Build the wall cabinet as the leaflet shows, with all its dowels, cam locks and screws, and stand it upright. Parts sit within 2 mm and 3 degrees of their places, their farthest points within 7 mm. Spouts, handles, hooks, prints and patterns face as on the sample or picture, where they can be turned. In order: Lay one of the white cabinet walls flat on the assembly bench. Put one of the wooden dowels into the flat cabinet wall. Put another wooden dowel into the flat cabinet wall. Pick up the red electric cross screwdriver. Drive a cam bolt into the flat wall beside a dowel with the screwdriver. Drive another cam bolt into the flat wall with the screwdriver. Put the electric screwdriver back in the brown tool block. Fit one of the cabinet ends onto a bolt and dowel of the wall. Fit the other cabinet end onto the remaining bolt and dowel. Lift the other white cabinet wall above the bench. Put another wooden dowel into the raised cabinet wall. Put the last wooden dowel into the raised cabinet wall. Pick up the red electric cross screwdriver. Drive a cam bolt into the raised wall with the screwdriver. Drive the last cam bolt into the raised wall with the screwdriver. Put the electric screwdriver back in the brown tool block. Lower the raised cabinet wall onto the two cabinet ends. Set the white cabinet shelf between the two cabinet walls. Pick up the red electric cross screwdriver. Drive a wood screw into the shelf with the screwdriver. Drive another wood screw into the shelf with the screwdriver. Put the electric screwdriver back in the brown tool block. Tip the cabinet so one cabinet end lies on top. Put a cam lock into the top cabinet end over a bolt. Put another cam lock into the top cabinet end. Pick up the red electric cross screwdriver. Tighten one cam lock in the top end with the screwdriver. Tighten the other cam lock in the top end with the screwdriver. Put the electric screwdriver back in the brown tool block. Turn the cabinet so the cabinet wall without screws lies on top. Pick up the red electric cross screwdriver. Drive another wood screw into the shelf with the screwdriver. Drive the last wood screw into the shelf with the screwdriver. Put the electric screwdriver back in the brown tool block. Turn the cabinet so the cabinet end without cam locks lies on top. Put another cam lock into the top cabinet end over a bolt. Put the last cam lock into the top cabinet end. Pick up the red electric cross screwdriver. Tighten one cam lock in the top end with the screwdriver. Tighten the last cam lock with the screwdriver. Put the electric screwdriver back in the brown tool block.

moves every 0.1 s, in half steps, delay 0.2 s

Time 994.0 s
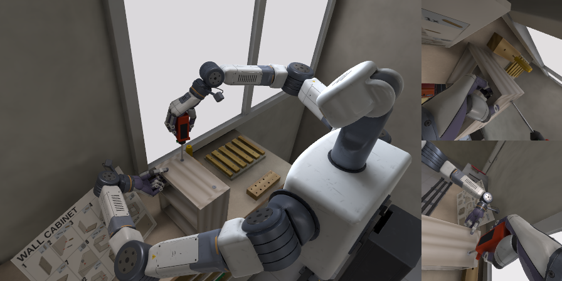C539 R481656451494600497409493458036t514518624i521569625m504569626r487561622l472564609e582621486 L467696437587480546487402483011t515468624i525442625m506443625r490457556l478459551e464674339

hold
hold
Rt503534489r500500499
hold
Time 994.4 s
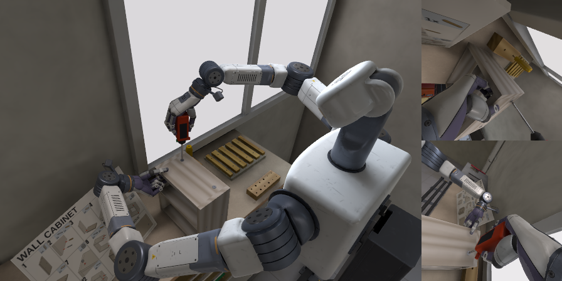C539 R481655451494600497409493459036t517518624i521569625m504568625r487563623l472564609e582620486 L467696437587480546487402483011t515468624i525442625m506443625r490457556l478459551e464674339

Rt503535489r500498499
R497496500r501495498
R505480493499498498500
R516464482499494498500t502535489r500497499
R536468459500488500500e521482506
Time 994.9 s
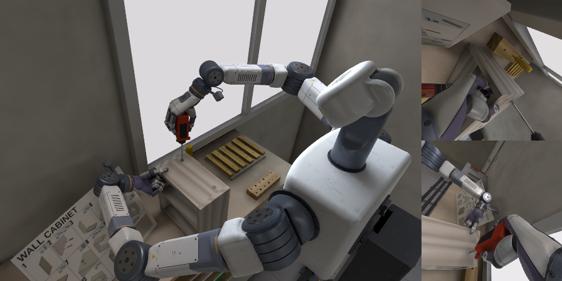C539 R481655451494600497409493459036t517518624i520569625m504568625r488562622l472564609e582620486 L467696437587480546487402483011t515468624i525442625m506443625r490457556l478459551e464674339

R554486440500482500500e526488509
R566498426499478498500e530494511
R568500425499476498500t500535489i500477492r501499500e526496509
R566500426499476498500
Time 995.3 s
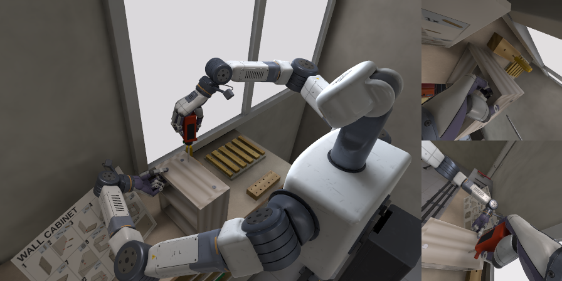C539 R489650442494600496413493451035t518518624i520569625m504568625r487561622l472564609e585617487 L467696437587480546487402483011t515468624i525442625m506443625r490457556l478459551e464674339

R566500426499478498500
R565502428499478498500
R561506433500480500500e513494503
R541516453500484497500e508498504
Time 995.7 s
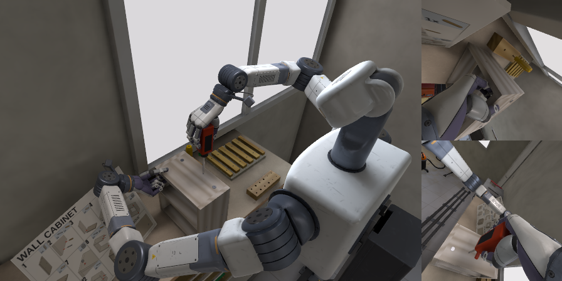C539 R503650427495600495422493438036t517518624i521569625m504568625r488562622l472564609e590617489 L467696437587480546487402483011t515468624i525442625m506443625r490457556l478459551e464674339

R522524474e501506502
R505520491499496498500
hold
hold
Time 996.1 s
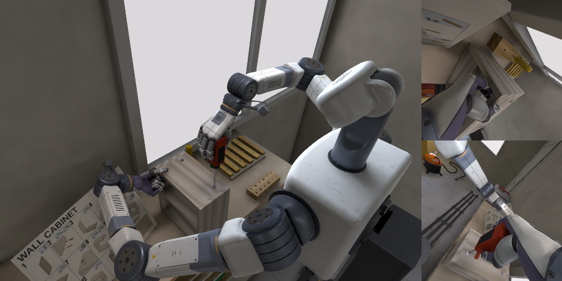C539 R511653418497600495428494431036t517518624i521569625m504568625r488562622l472564609e592617489 L467696437587480546487402483011t515468624i525442625m506443625r490457556l478459551e464674339

hold
R497502505
R495504507
R495504507t499535489r500499500
R495504504
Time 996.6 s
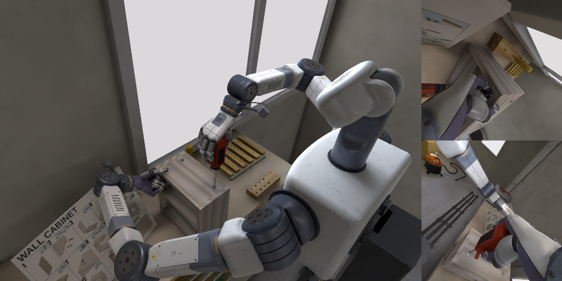C539 R511654418496600495428494431036t517518624i521569625m504568625r488562622l472564609e592618490 L467696437587480546487402483011t515468624i525442625m506443625r490457556l478459551e464674339

hold
Rr500500499
hold
Rt501535489r500498499
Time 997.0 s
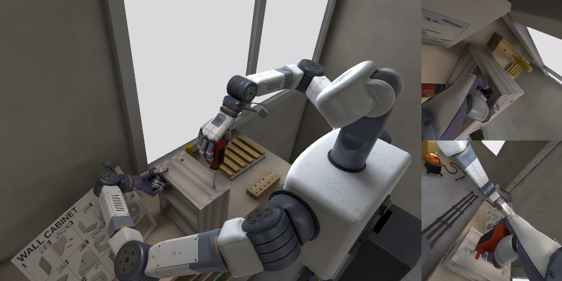C539 R511655419496600495428494431036t515518624i521569625m504568626r487563622l472564609e592619490 L467696437587480546487402483011t515468624i525442625m506443625r490457556l478459551e464674339

hold
R497500500
R500498497
hold
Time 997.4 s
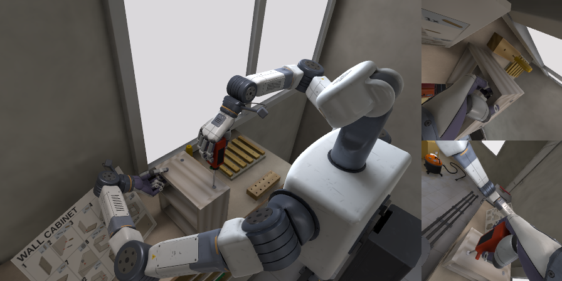C539 R511655419496600495428494431036t515518624i521569625m504569626r487563622l472564609e592619490 L467696437587480546487402483011t515468624i525442625m506443625r490457556l478459551e464674339

hold
R498500501
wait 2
Rm501484493
hold
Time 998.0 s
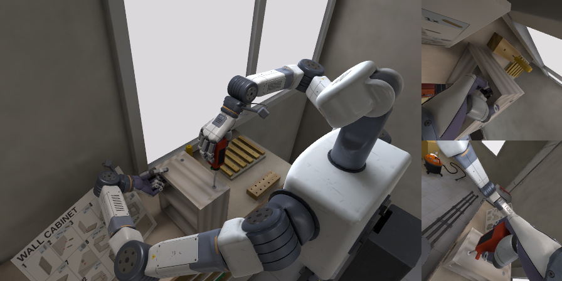C539 R511655418496600495428494431036t515518624i521569625m504569626r487563622l472564609e592619490 L467696437587480546487402483011t515468624i525442625m506443625r490457556l478459551e464674339

hold
R496500501
hold
R496502501
hold
R497504503
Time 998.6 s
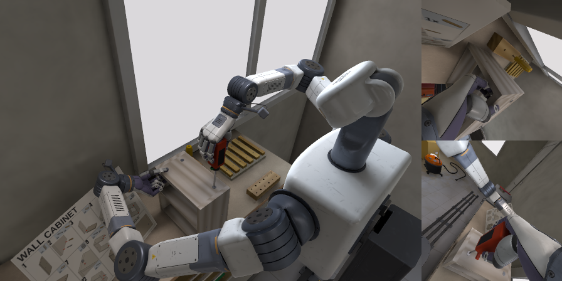C539 R511655418496600495428494431036t515518624i521569625m505569626r487563622l472564609e592619490 L467696437587480546487402483011t515468624i525442625m506443625r490457556l478459551e464674339

R497504503
R497506503
R497504503
R497506503
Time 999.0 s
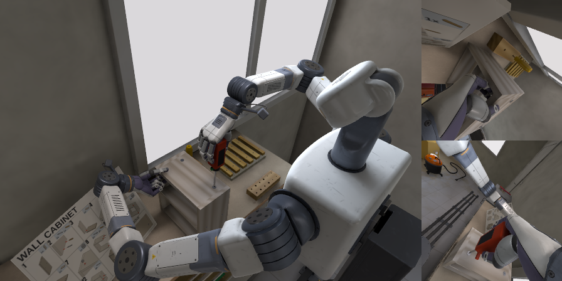C539 R511656418496600495428494431036t515518624i521569625m505569625r487562622l472564609e592619490 L467696437587480546487402483011t515468624i525442625m506443625r490457556l478459551e464674339

hold
R497506503
hold
Rt503535489i498477491r500499501
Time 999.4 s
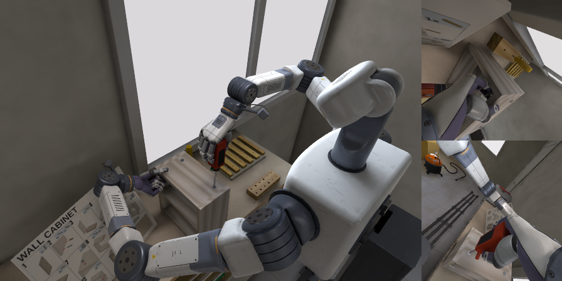C539 R511656418496600495428494431036t515518624i521569625m505569625r487562622l472564609e592619490 L467696437587480546487402483011t515468624i525442625m506443625r490457556l478459551e464674339

hold
Ri499477492r500501501
R497506503r500504501
L497516497
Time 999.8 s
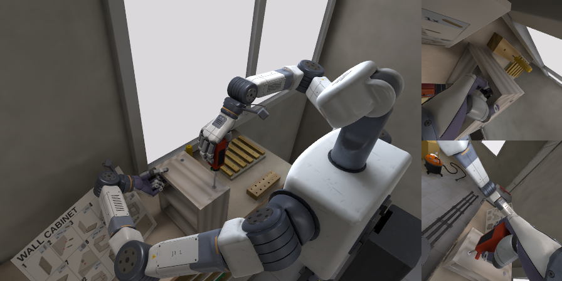C539 R511656418496600495428494431036t516518624i519569625m504568625r487562623l472564609e592620490 L467696437587480546487402483011t515468624i525442625m506443625r490457556l478459551e464674339

hold
Ri500479493m500486495r501496498
hold
R497508503r500494498
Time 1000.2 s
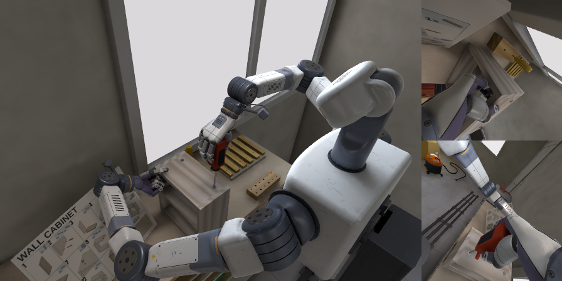C539 R511656418496600495428494431036t516518624i520569625m504568625r487566623l472564609e592620490 L467696437587480546487402483011t515468624i525442625m506443625r490457556l478459551e464674339

R497512503i499478492m501485494r500496499
R498514504
Rm501484494r500501500
hold
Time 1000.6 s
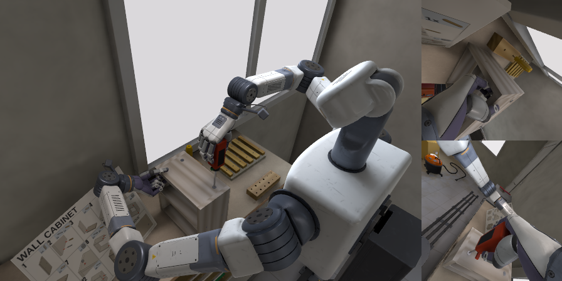C539 R511656418496600495428493431036t516518624i520569625m504569625r487562622l472564609e592620490 L467696437587480546487402483011t516468624i525442625m506442625r490457556l478459551e464674339

R497516503
Rm500484494r501497499
hold
Lt501462480i496515494m500507497
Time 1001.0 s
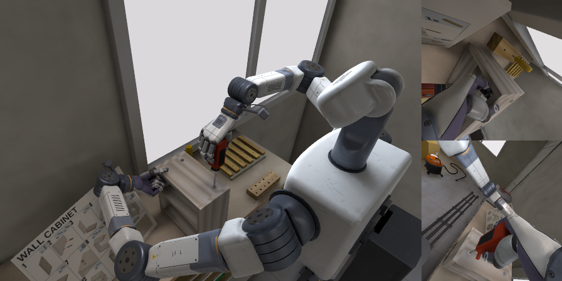C539 R512656418496600494428493430036t513518624i520569625m505569625r487563622l472564609e593620490 L467696437587480546487402483011t516468624i525441625m506442625r490457556l478459551e464674339

hold
hold
Rt506535489r500498500
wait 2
R495510504t507535489r500501500
R497506503
R497504503500500500500
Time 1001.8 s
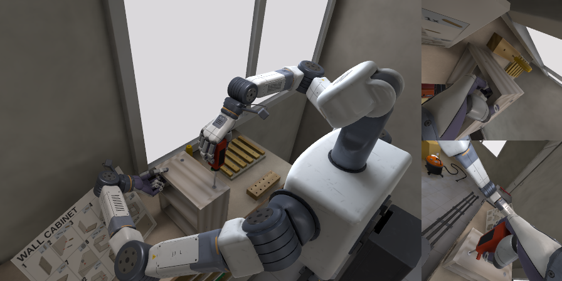C539 R512656418496600494429493430036t513518624i520569625m505569625r487562622l472564609e593620490 L467696437587480546487402483011t515468624i523441625m507443625r490457556l478459551e464674339

R497500503
R497496503r500499500
R497494500
R497494500
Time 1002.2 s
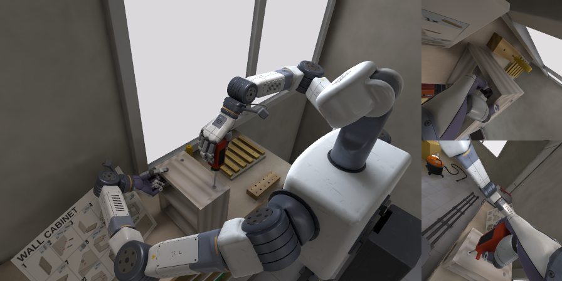C539 R511656419496600494429493430036t515518624i520569625m505569626r487563622l472564609e593620490 L467696437587480546487402483011t515468624i523441625m507443625r490457556l478459551e464674339

Rr500503501
hold
hold
Rr500500499
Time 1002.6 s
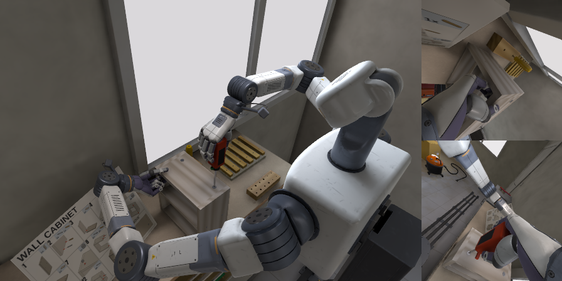C539 R511655419496600494429493430036t516518624i520569625m505569625r487562622l472564609e593620490 L467696437587480546487402483011t515468624i523441625m507443625r490457556l478459551e464674339

Ri500479493m500485494r500496498
Rr501494498
R499498498
Ri500478493m500484494r501498500
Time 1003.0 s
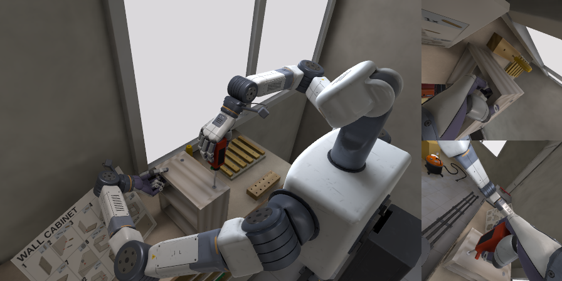C539 R511655419496600494429493430036t516518624i520569625m505569625r487564622l472564609e593620490 L467696437587480546487402483011t515468624i523441625m507443625r490457556l478459551e464674339

R499498498499500498500t503536489r500499500
Rr500501500
Lt500462480i498514494
R495496504 L497518497t500470487i499511496m499505498
